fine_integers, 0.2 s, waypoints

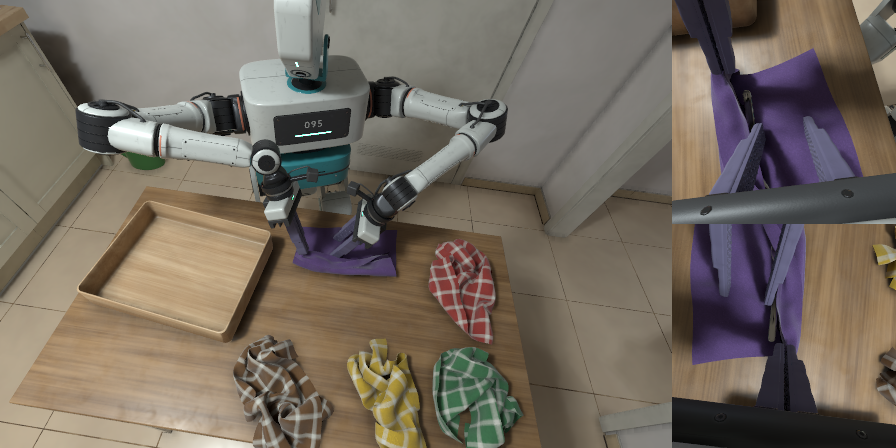R 410 -87 63, 36 21 -91, 88 -39 26, 2. L 397 11 19, -14 -45 -88, -91 41 -7, 50. Base. Camera 870 -169 800, -56 20 -80, 26 96 6
41023,-8693,6297,25141,17139,6618,211,39717,1146,1916,14593,-23047,4466,5015,0,0,0

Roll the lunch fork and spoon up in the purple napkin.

41014,-8689,6315,25148,17140,6613,0,39654,1588,2917,14600,-23079,4484,5029,-2,3,1
